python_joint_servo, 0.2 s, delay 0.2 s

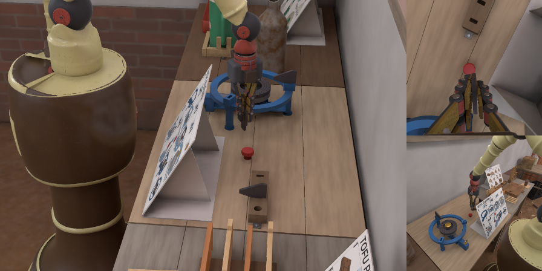R joints 28 15 37 94 -2 34 56, 497 -256 158, 0 -2 -100, -99 -13 1, 7. Torso joints 266. Base. Camera 35 -1793 1130, 18 82 -55, 97 -22 -1
arm.servo_j([0.495, 0.267, 0.641, 1.640, -0.028, 0.587, 0.973])
arm.gripper.move(0.007)
torso.move(0.266)
base.move(0.000, 0.000, 0.000)

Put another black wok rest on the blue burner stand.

arm.servo_j([0.336, 0.171, 0.648, 1.727, -0.005, 0.604, 1.707])
arm.gripper.move(0.000)
